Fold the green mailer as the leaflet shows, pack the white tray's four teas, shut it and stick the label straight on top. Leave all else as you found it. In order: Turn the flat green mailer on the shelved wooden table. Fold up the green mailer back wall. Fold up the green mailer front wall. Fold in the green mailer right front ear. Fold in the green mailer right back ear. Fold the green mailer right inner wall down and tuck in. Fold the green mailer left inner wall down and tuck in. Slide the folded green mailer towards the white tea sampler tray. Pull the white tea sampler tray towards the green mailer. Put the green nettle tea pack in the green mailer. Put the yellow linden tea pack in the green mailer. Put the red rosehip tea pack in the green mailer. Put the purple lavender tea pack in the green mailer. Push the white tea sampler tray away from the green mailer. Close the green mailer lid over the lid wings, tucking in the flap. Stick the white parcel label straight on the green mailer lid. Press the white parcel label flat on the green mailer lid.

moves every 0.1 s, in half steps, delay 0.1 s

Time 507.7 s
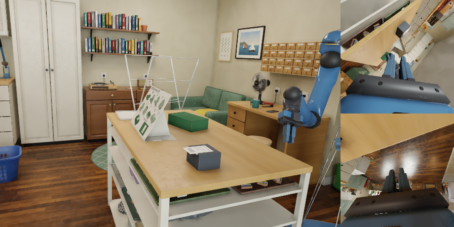C513 R631591511478581446596528505014e696583588 L656579473419530550451418471016e748593501

B500523478
B500531470
B500538464
B501543458
B502547453
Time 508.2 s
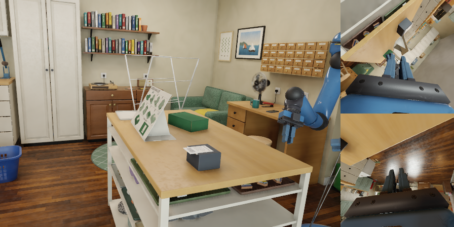C513 R630591510472581449596529493014e703583579 L649579469426530560448418477016e744593486

B502551450
B502554447
B502555446
B502555446
B502554447
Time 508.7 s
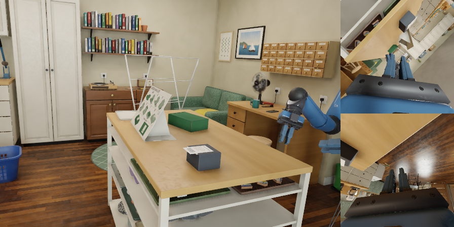C513 R625591508462581456592529474014e711583561 L636579464440530574444418488016e732593462

B502551449
B501548453
B501542459
B501537464
B500530470
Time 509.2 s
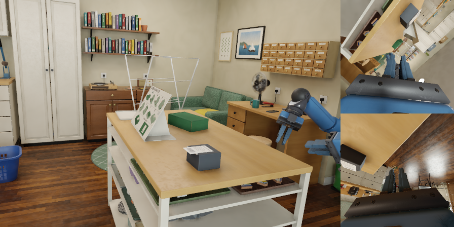C513 R621591508456581462587529459014e715583548 L625579463452530582443418497016e721593446

B500523477
B500515485
hold
B501505496
B504512489
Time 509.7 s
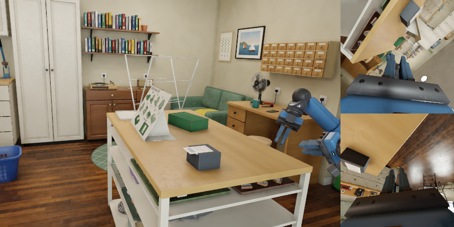C513 R620591508453581465584529454014e716583540 L621579463458530585443418501016e714593439

B507523480
B511534473
B514543466
B517549459
B519554454
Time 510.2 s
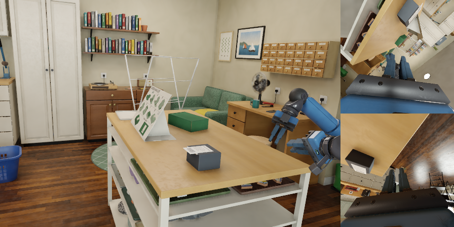C513 R612591508450581470579529446014e711583532 L608579463466530589443418506016e701593431

B520558450
B521560448
B521560448
B521559450
B519556453
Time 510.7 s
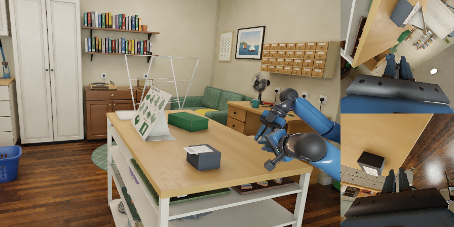C513 R595591510445581482566529430014e696583511 L582579467486530594446418518016e663593415

B517550457
B515543463
B512535470
B508526478
B505516486
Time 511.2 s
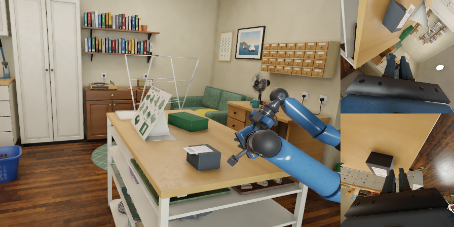C513 R585592513443582488556528423014e686583502 L566579472498530595449418525016e642593411

B502507495
B501504499
B502509499
B504516499
B506523499
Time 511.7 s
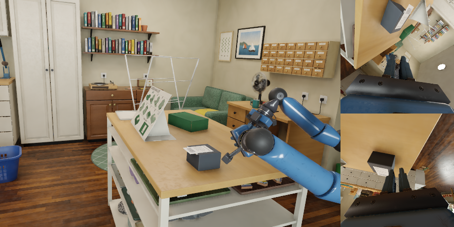C513 R582591512442581489555529421014e681583498 L563578472500531595450418526016e635593408

B509529498
B510535496
B511540496
B513545495
B514549495
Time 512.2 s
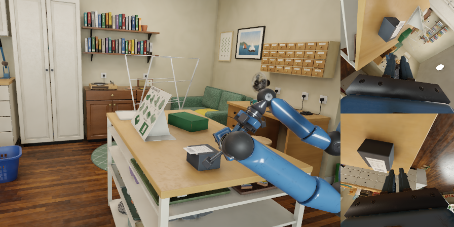C513 R564591503442581490554529421014e664583487 L544579462501530595450418527016e616593398

B515553495
B516557495
B518561494
B518563493
B519565493
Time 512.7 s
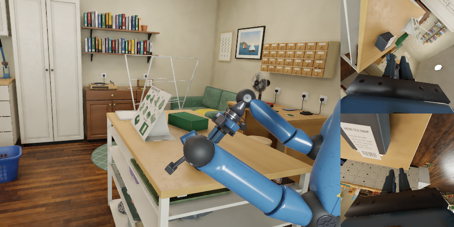C513 R537591488442581492552529419014e636583471 L516579448503530595450418528016e586593383

B519567494
B519568494
B519568493
B520568493
B520567493
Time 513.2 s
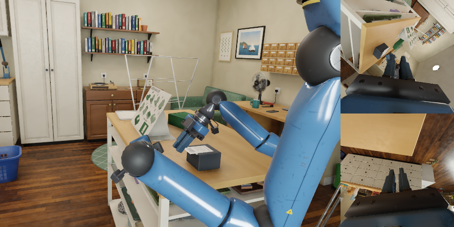C513 R504591472442581493550529418014e603583452 L482579433506530595451418529016e551593365

B519565494
B518562494
B517560494
B516557494
B515553495
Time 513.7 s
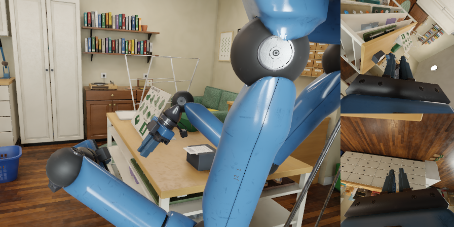C513 R477591460442581494548528417014e578583439 L454579421508530595451418530016e525593353

B514549495
B512544496
B511539496
B510533497
B508527497
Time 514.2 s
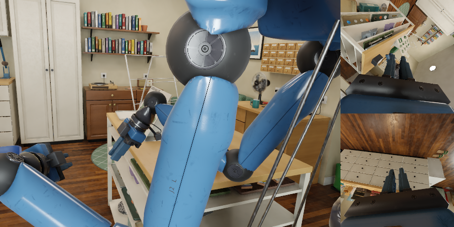C513 R455592450442581495547529416014e555583427 L431579412509530595452418531016e500593342

B506522498
B504516499
B502509499
hold
hold
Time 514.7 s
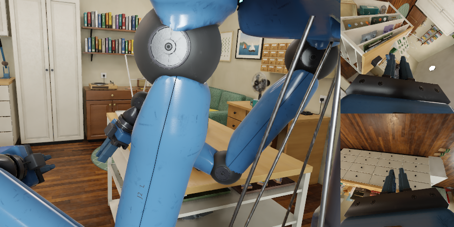C513 R447592447442581496546529416014e545583423 L423579408510530595452418531016e489593338

hold
hold
hold
R527496529511518488516 L491498530498480488484
R560492560521534474500 L485496562494460477500
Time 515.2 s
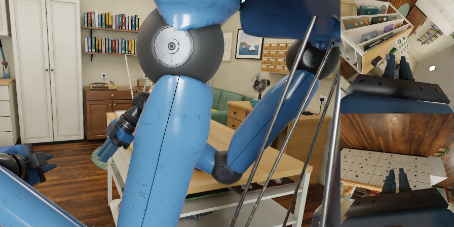C513 R448592448443582498545529415014e545583423 L423579409508530595450419530016e490593338

R574488570526540470500 L487494574492452475500
R575488572526540470500 L487496574492450475500
R572492571528540470500 L484498571494450475500
R572492571530540469500 L481498570496452474500
R572494571530540469500 L483496569494452475500
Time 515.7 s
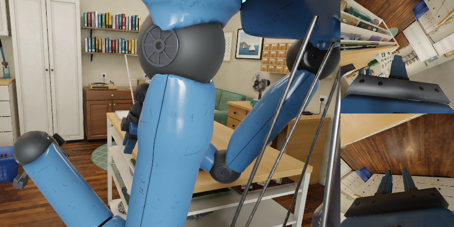C513 R470589470477589539519544412030e544582422 L418578431472540587422438503000e493593342

R575496572530540471500 L485496568493450473500
R575498574532538470500 L487496568494450475500
R577500573534536470500 L489496567494452475500
R578504569537536471500 L489498567494452475500
R579510564537534473500 L489498567494452475500
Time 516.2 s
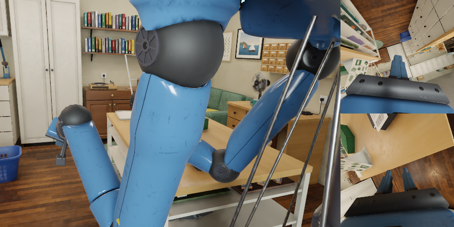C513 R488588488514576564505564423030e543582423 L414578448450554568415456472000e487591354

R580518564539532472500 L488498565493452473500
R582524561541532471500 L491498560494456475500
R580528557541530471500 L497498535497472486500
R576530550538526475500 L501498510499490496500
R547518528524514484500
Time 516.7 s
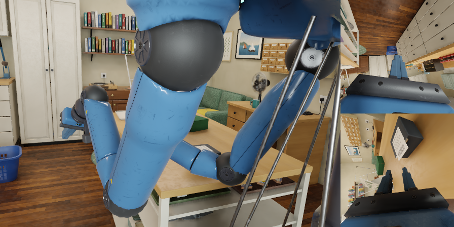C513 R510595505551541576505586450030e549585424 L412578463441567545423470444000e480581377

R517504507
R502500499502500499500
R499500498
R500500500
hold
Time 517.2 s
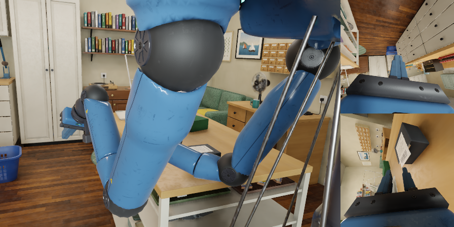C513 R514596507556532576508590456030e551585424 L412578462441567545423470444000e480581377

hold
hold
R503500501500502500500
L502498499
R500500500
hold
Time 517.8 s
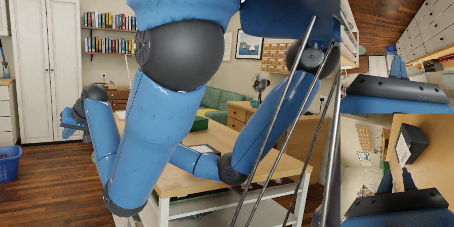C513 R514596507556533576507590456030e550585425 L412578462441567545423470444000e480581377

hold
R506512504516502503500
R511524507530506509500
R513528508535508509500
R511526509535508509500
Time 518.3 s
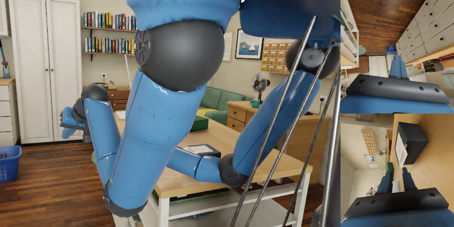C513 R515600508558523578502595470030e551586424 L412578462441567545423470444000e480581377

R513528508535508509500
R518526509533508510500
R523518513523506505500
R530508515511502501500
R533504516
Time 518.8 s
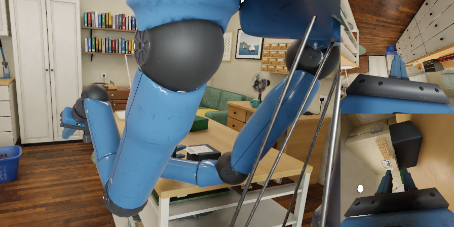C513 R521606512562505578495600498030e552586426 L412578462441567545423470444000e480581377

R532504514
R518500509499500498500
hold
R499500498
R499500498
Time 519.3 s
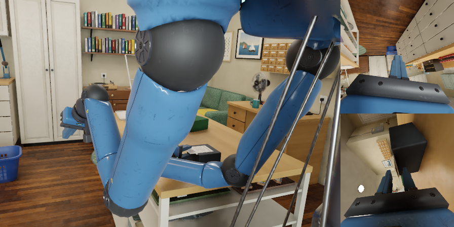C513 R526607514562505578495600498030e555587426 L412578462441567545423470444000e480581377

hold
hold
R500500500500500500470
hold
hold
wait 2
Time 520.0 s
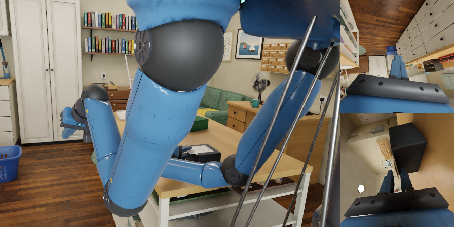C513 R525607514562505578495600498014e555587426 L412578462441567545423470444000e480581377

hold
hold
hold
R497500497501500502500
R487492494
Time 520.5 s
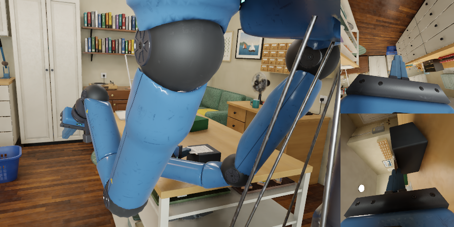C513 R525606514562504578496600498000e554587426 L412578462441567545423470444000e480581377

R480476490499500503500
R480458492499500503500
R481446494495496504500
R482440498487492506500
R483448499479486507500
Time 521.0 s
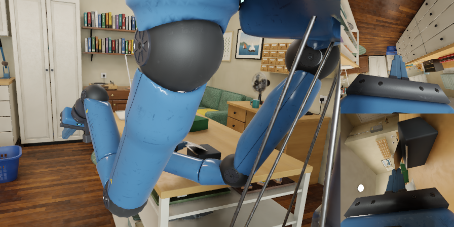C513 R520595512559510580492599493000e554587424 L412578462441567545423470444000e480581377

R482462502473478503500
R480476503469472502500 L503500501500502500500
R480484503467472503500 L506502506500504500500
R480488503466470501500 L515504514500506500500
R478490503466468501500 L527506523500510500500
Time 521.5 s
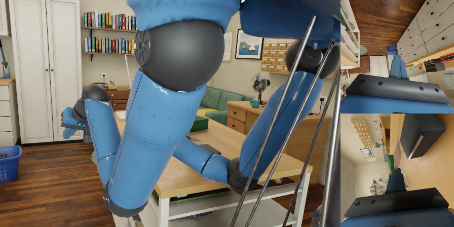C513 R514588513537537585496592462000e558588423 L414578464442567547421470446000e481581377

R480492503466470501500 L533508529500514500500
R481492500464470499500 L535508530500514500500
R478492499465468501500 L535510528500514500500
R477492499467466503500 L535510528500514500500
R477494499470462504500 L533508529500514500500
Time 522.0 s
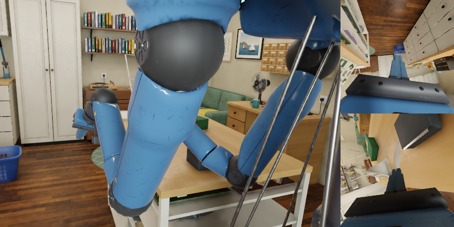C513 R508586513512564576512575435000e557587427 L423581472449567554415470457000e483581378

R477494499475460506500 L533506529500514500500
R475494500480458511500 L535508530500514500500
R472494499485458513500 L535508530502514499500
R472496499488458515500 L535508528502514499500
R472496499491456518500 L535508528500514500500
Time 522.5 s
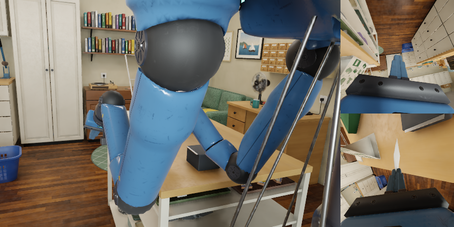C513 R501585513477576561533565431000e560587431 L433583480456567560410470468000e485581379

R472496499496456520500 L533508529500514500500
R472496499503458522500 L533508529500514500500
R472496497506458523500 L535508528500514500500
R473498496506458525500 L535506528500512500500
R474498498507460527500 L535508528500514500500
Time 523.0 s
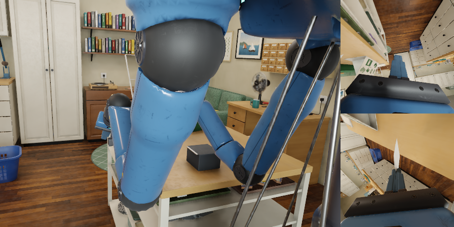C513 R493584512440566544544574449000e567589432 L442586489464567565407470480000e487580382

R476496498510462528500 L535508528500514500500
R477496495512464530500 L532508527500514500500
R477496495512464530500 L534508526500514500500
R477496495512464530500 L535508528501514497500
R479496494515466531500 L535508528500514500500
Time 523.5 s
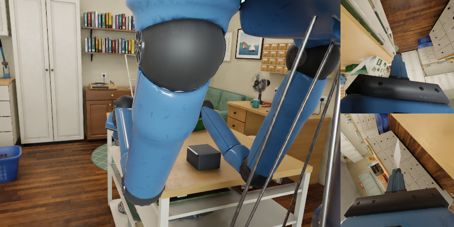C513 R486583511412542523536589472000e571589432 L452588497474567569405470493000e489578385

R482496496515468533500 L535508528500514500500
R482496496515466533500 L535508528500514500500
R488496496513474525500 L526506521500510500500
R495498497 L511502509
R499498496501498502500
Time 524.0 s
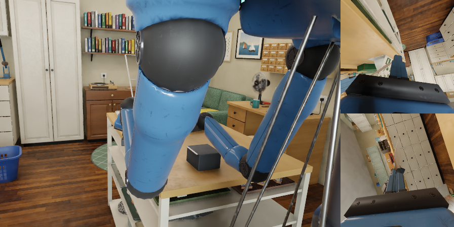C513 R482582511402518504518598489000e572588436 L459590503480567571405470503000e490576388

R499498496
hold
hold
hold
B499498500
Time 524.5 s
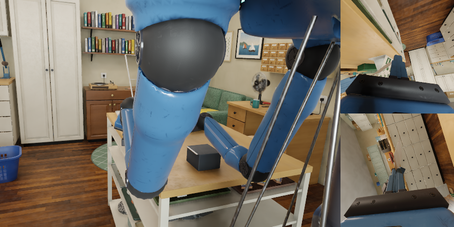C513 R482582510402518504518598489000e572588436 L459590503481567572405470502000e490576388

B498494500
B497490501
B496486502
B495483502
B494479502
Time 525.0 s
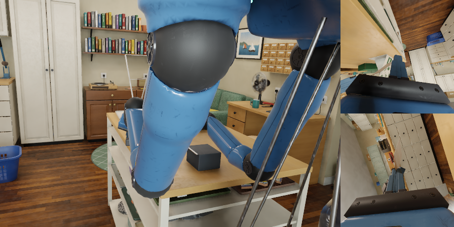C513 R486582512402518504518598489000e575588438 L463590505480567572405470502000e494576389

B493475503
B491472503
B490469503
B490466504
B489463504
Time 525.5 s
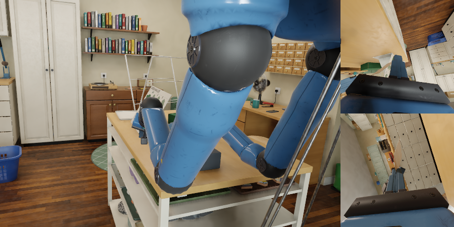C513 R499582518402518502518598489000e588588444 L476590510480567571405470501000e507576395

B488460504
B487457505
B487455505
B486453505
B485451505
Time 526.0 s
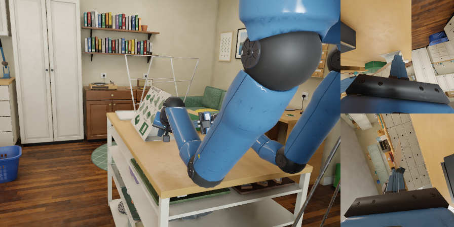C513 R519582527402518501518598489000e608588455 L496590519478567571405470499000e528576404

L500500500 B484449505
B485448506
B485448506
B484447506
B484446506
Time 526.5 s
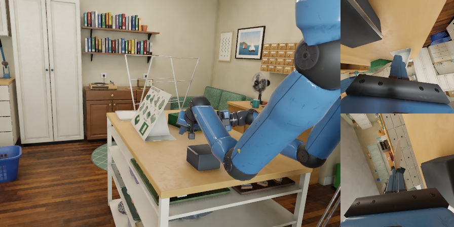C513 R545582540402518498518598490000e638588471 L522590531476567570405470497000e559576418

B484446506
B484447505
B484447505
B484448506
B484449506
